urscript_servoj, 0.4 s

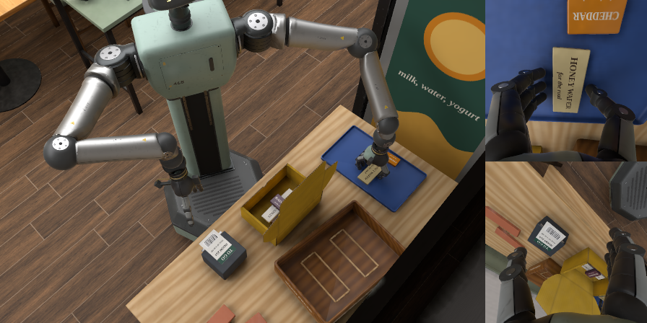R joints 97 37 -108 130 -71 -22 16, 445 -120 201, 29 9 -95, -93 27 -26, 126, tips 0 -75 145, 23 74 147, 0 74 147, -23 74 147. L joints 76 72 -115 76 -52 5 -57, 422 588 22, 0 -1 -100, 89 46 -1, 64, tips 0 41 145, 23 -40 146, 0 -40 146, -23 -40 147. Torso joints 793. Base. Camera 1194 -83 1646, -51 10 -85, 28 96 -5
servoj([1.6852, 0.6461, -1.8818, 2.2765, -1.2419, -0.3883, 0.2722]) # right
rq_move(0) # right
set_thumb([0.000, -0.075, 0.145]) # right
set_index([0.023, 0.074, 0.147]) # right
set_middle([0.000, 0.074, 0.147]) # right
set_ring([-0.023, 0.074, 0.147]) # right
servoj([1.3329, 1.2652, -2.0077, 1.3218, -0.9082, 0.0878, -0.9863]) # left
rq_move(126) # left
set_thumb([0.000, 0.041, 0.145]) # left
set_index([0.023, -0.040, 0.146]) # left
set_middle([0.000, -0.040, 0.146]) # left
set_ring([-0.023, -0.040, 0.147]) # left
set_torso([0.793])
set_base([0.000, 0.000, 0.0000])

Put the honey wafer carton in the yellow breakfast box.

servoj([1.6851, 0.6455, -1.8817, 2.2748, -1.2418, -0.3874, 0.2715]) # right
servoj([1.3314, 1.2662, -2.0078, 1.3236, -0.9054, 0.0860, -0.9851]) # left
rq_move(155) # left
set_thumb([0.000, 0.032, 0.145]) # left
set_index([0.023, -0.031, 0.146]) # left
set_middle([0.000, -0.031, 0.146]) # left
set_ring([-0.023, -0.031, 0.147]) # left
set_base([0.000, 0.000, -0.0002])
